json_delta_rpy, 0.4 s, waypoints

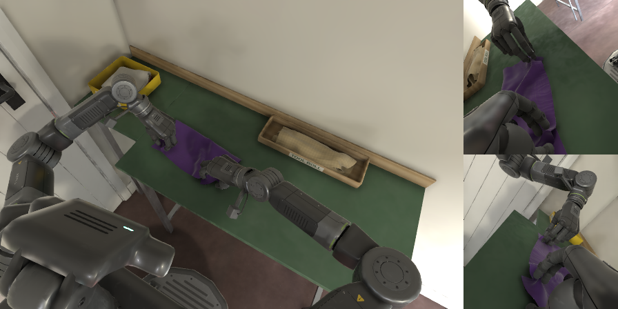R 452 55 24, 4 33 -94, 11 94 33, 36, tips 15 21 124, 24 72 126, 7 72 125, -10 40 66, -22 39 59. L 483 264 20, -1 6 -100, -9 99 6, 18, tips 15 -29 124, 24 -63 125, 6 -61 126, -10 -40 66, -22 -39 59. Base. Camera 146 -154 775, 47 23 -85, 49 -87 4

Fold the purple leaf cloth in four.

{"right": {"position": {"x": 0.1, "y": 0.0, "z": -0.6}, "grip": 0.40, "thumb": {"thumb_x": 0.0, "thumb_y": -2.2, "thumb_z": 0.7}, "index": {"index_x": 0.1, "index_y": -0.2, "index_z": -0.3}, "middle": {"middle_x": 0.0, "middle_y": 0.6, "middle_z": 0.0}, "ring": {"ring_x": -0.1, "ring_y": 0.4, "ring_z": -0.6}, "little": {"little_x": 0.6, "little_y": 0.8, "little_z": -0.5}}, "left": {"position": {"x": -1.2, "y": -7.5, "z": -0.7}, "rotation": {"roll": -0.1, "pitch": 0.1, "yaw": -0.1}, "grip": 0.03, "thumb": {"thumb_x": -0.2, "thumb_y": -7.6, "thumb_z": 0.0}, "index": {"index_x": 0.0, "index_y": 8.0, "index_z": 0.1}, "middle": {"middle_x": 0.0, "middle_y": 9.7, "middle_z": 0.2}, "ring": {"ring_x": 0.0, "ring_y": 0.1, "ring_z": -0.1}, "little": {"little_x": 0.2, "little_y": 0.1, "little_z": -0.1}}, "base": {"forward": 0.0, "left": -0.2, "turn_left": 0.0}}
